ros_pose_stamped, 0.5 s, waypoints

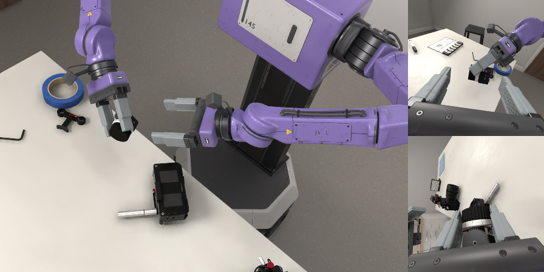R 582 -81 934, 37 77 -51, 24 -61 -75, 49. L 537 13 1011, 44 -83 -34, -88 -47 1, 86. Camera 1055 417 1840, -53 -30 -79, -65 75 14
right_pose: {position: {x: 0.5819, y: -0.0813, z: 0.9340}, orientation: {x: -0.870, y: -0.026, z: -0.225, w: 0.438}}
right_gripper: {position: 0.0486}
left_pose: {position: {x: 0.5366, y: 0.0127, z: 1.0109}, orientation: {x: 0.703, y: -0.420, z: 0.491, w: 0.297}}
left_gripper: {position: 0.0860}

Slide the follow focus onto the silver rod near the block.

right_pose: {position: {x: 0.5912, y: -0.0626, z: 0.9733}, orientation: {x: -0.818, y: -0.011, z: -0.178, w: 0.547}}
right_gripper: {position: 0.0387}
left_pose: {position: {x: 0.5484, y: -0.0095, z: 0.9909}, orientation: {x: 0.702, y: -0.420, z: 0.492, w: 0.297}}
